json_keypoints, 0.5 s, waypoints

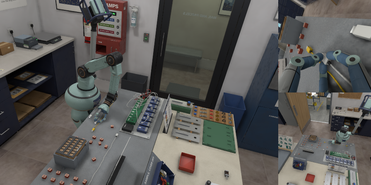R 236 -301 896, -17 -85 -50, 11 49 -86, 12, tips 0 -12 146, 15 4 145, -15 4 145. Base. Camera 877 -1500 2023, -21 82 -53, 95 29 8
{"arm": {"points": [256.5, -198.9, 955.9, 234.4, -308.6, 909.6, 237.8, -292.7, 881.6], "thumb": [0.0, -11.9, 146.2], "index": [14.7, 4.3, 145.0], "middle": [-14.7, 4.5, 144.8]}, "base": [0.0, 0.0, 0.000]}

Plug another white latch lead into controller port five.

{"arm": {"points": [255.2, -199.7, 981.3, 234.1, -309.6, 934.9, 237.4, -293.7, 907.0], "thumb": [0.0, 8.7, 133.0], "index": [-15.2, -8.4, 124.6], "middle": [13.9, -8.7, 125.5]}, "base": [-0.3, 0.0, 0.000]}
